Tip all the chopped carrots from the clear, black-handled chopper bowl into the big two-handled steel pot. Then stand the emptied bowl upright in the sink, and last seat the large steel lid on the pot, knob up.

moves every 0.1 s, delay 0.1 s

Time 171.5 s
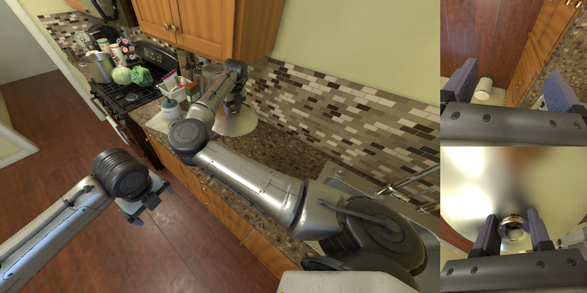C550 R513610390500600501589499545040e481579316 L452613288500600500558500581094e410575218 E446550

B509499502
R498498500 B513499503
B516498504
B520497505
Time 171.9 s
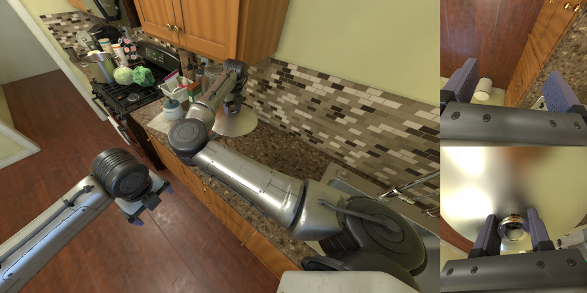C550 R513610390500600501589499545040e481579316 L452613288500600500558500581094e411575218 E446550

B524497506
B528497507
B531496508
B534495508
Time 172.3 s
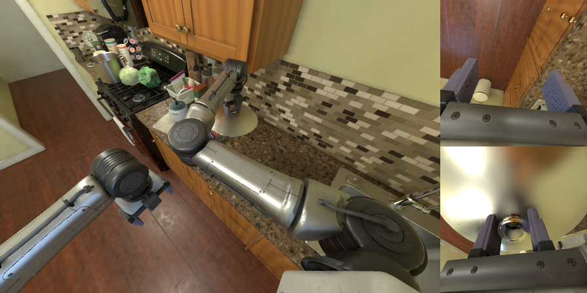C550 R513610390500600501589499545040e482579315 L452613288500600500558500581094e411575217 E446550

B537494509
B541494510
B544494511
B547492511
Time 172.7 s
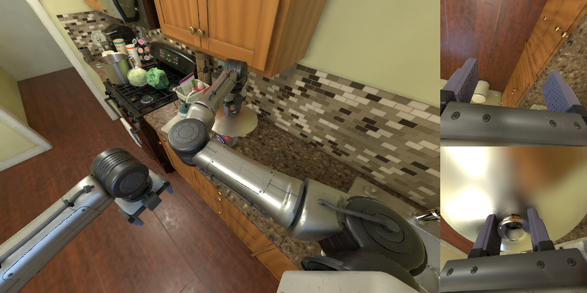C550 R513610390500600501589499545040e481579316 L452613288500600500558500581094e410575218 E446550

B550491512
B553490512
B556489513
B559488514
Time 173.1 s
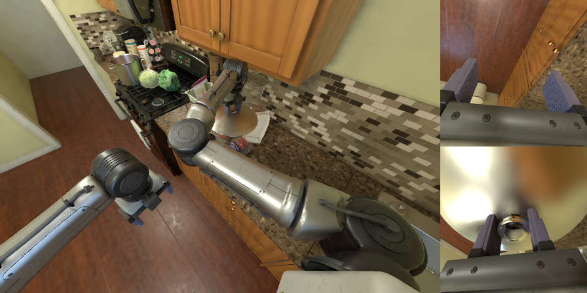C550 R513610390500600501589499545040e483579314 L452613288500600500558500581094e412575217 E446550

B560488515
B562486515
B564485516
B567484516
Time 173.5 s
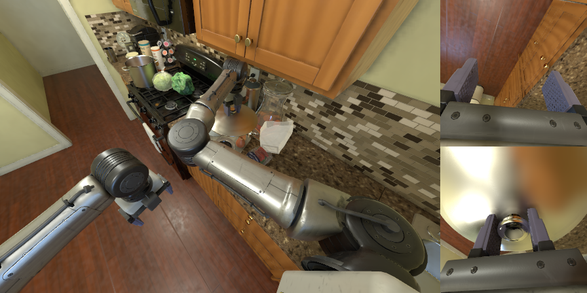C550 R513611390500600501589499545040e483579314 L452613288500600500558500581094e412575216 E446550

B569482516
B570480517
B571480517
B571479517
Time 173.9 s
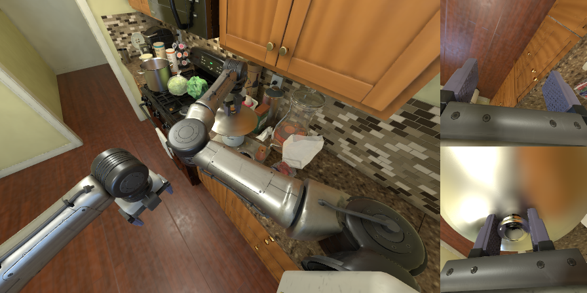C550 R513610390500600501589499545040e484579313 L452613288500600500558500581094e412575216 E446550

B572477518
B573476518
B574475518
B574474518
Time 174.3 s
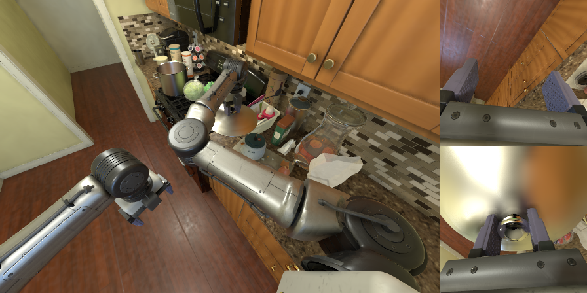C550 R513610390500600501589499545040e484579313 L452613288500600500558500581094e412575216 E446550

B574473518
B573472518
B573470519
B572470519
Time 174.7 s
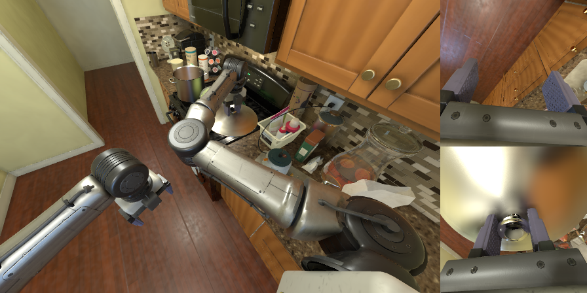C550 R513610390500600501589499545040e484579313 L452613288500600500558500581094e412575215 E446550

B571469518
B569469517
B569468517
B567468517
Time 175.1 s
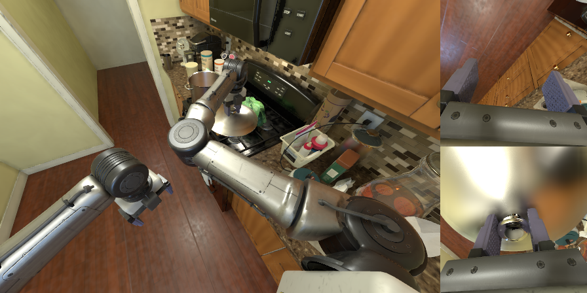C550 R513610390500600501589499545040e483579313 L452613288500600500558500581094e412575215 E446550

B566467517
B563467517
B562467517
B560468516
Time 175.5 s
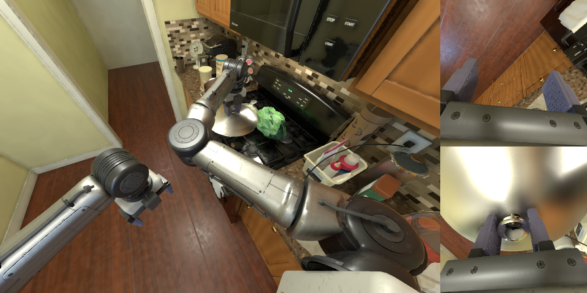C550 R513610390500600501589499545040e481579316 L452613288500600500558500581094e410575218 E446550

B557468515
B555468515
B552469514
B550470514
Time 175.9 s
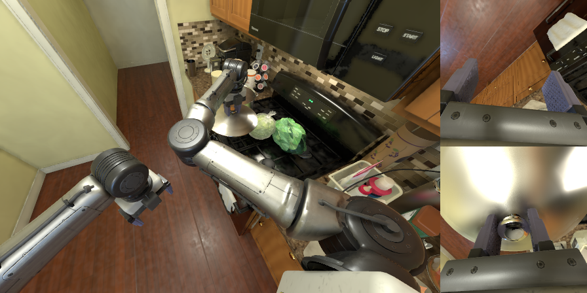C550 R513610390500600501589499545040e482579313 L452613288500600500558500581094e411575216 E446550

B547471513
B545471513
B542472512
B539474511
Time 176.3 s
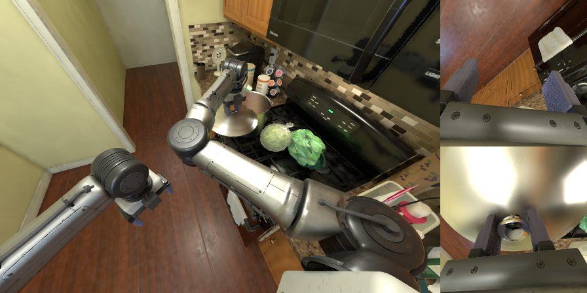C550 R513610390500600501589499545040e481579316 L452613288500600500558500581094e410575218 E446550

B536476510
B533477510
B531479509
B528481508
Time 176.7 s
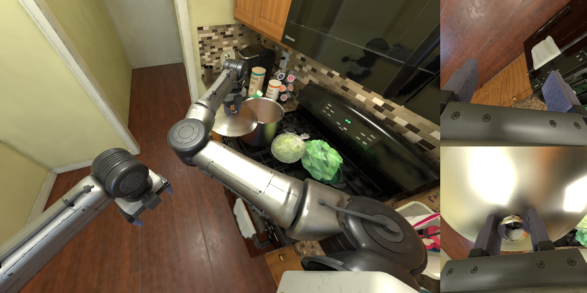C550 R513610390500600501589499545040e482579314 L452613288500600500558500581094e411575217 E446550

B524482507
B521484506
B518487505
B515489505
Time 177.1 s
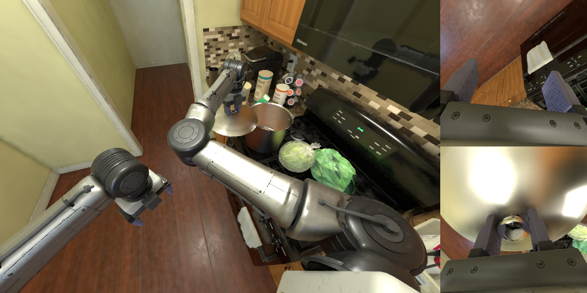C550 R513610390500600501589499545040e481579315 L452613288500600500558500581094e410575217 E446550

B512491504
B510493503
B507495502
hold
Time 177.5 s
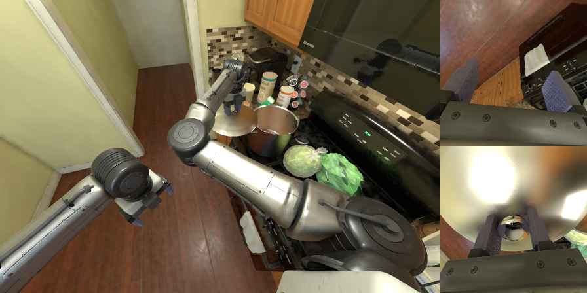C550 R513610390500600501589499545040e481579316 L452613288500600500558500581094e410575218 E446550

hold
hold
hold
hold
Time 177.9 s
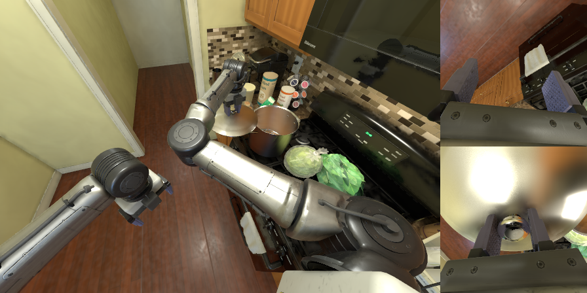C550 R513610390500600501589499545040e481579316 L452613288500600500558500581094e410575218 E446550

R509499502
R520500505
R534500508
R542500510
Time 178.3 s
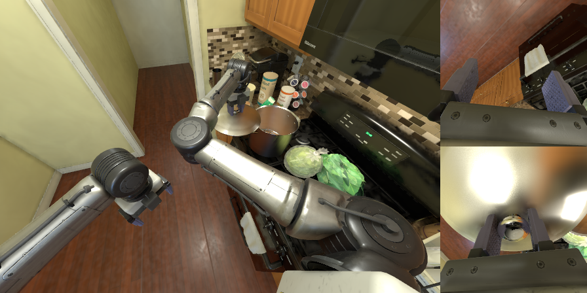C550 R519611391500600501589499545040e482579318 L452613288500600500558500581094e410575218 E446550

R548500511
R550500511
R550500511
R550501511
